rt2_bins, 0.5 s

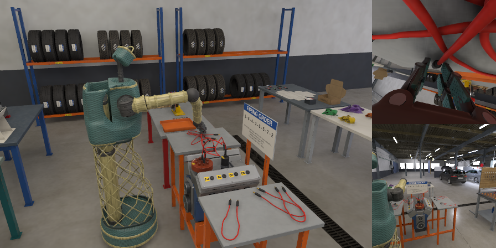R 842 177 34, 49 61 -62, -77 63 0, 28. Base. Camera -28 -2282 1128, 25 90 -37, 96 -27 -1

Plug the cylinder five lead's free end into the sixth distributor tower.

0 128 128 128 128 128 128 255 128 128 128
